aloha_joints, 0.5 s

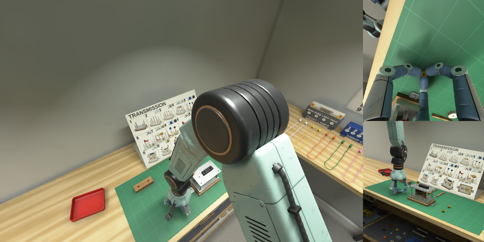R joints -27 32 125 -14 16 10, 325 179 5, 0 0 -100, 86 50 0, 10, tips 0 -13 132, 12 6 133, -11 7 132. Torso joints 269. Base. Camera 57 201 724, 75 -8 -66, -11 -99 0
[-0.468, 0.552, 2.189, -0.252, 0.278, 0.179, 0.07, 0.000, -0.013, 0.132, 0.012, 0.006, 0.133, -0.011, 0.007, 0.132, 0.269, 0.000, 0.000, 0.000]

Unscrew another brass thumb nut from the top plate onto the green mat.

[-0.467, 0.552, 2.188, -0.251, 0.278, 0.177, 0.12, 0.000, -0.017, 0.132, 0.015, 0.007, 0.133, -0.014, 0.009, 0.133, 0.269, 0.000, 0.000, 0.000]
